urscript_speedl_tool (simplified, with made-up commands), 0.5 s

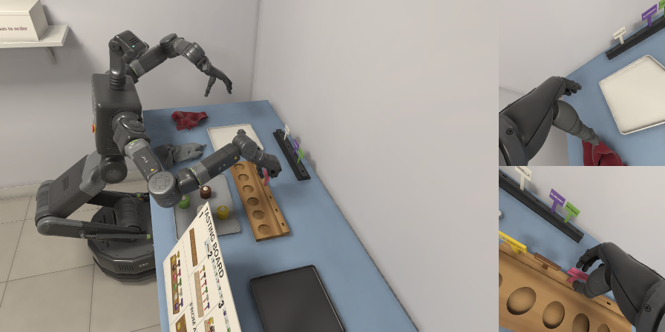R 133 866 947, 4 100 8, 95 -6 30, 26, tips 14 26 125, 23 67 125, 6 67 125, -10 40 65, -21 39 60. L -95 748 1380, 0 100 0, -92 0 -40, 96, tips 15 12 123, 21 -106 124, 4 -106 125, -13 -107 122, -28 -104 102. Base. Camera 1770, 5 66 75, 100 -7 0

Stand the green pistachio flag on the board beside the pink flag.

right: speedl(in_tool([0.011, 0.014, -0.081, 0.00, 0.00, 0.00]), a=5)
right: rq_move(185)
right: set_thumb([0.000, 0.000, 0.000])
right: set_index([0.000, 0.000, 0.000])
right: set_middle([0.000, 0.000, 0.000])
right: set_ring([0.000, 0.000, 0.000])
right: set_little([0.000, 0.000, 0.000])
left: speedl(in_tool([0.000, 0.000, 0.000, 0.00, 0.00, 0.00]), a=5)
left: rq_move(0)
left: set_thumb([0.000, 0.000, 0.000])
left: set_index([0.000, 0.000, 0.000])
left: set_middle([0.000, 0.000, 0.000])
left: set_ring([0.000, 0.000, 0.000])
left: set_little([0.000, 0.000, 0.000])
set_base([0.000, 0.000, 0.000])
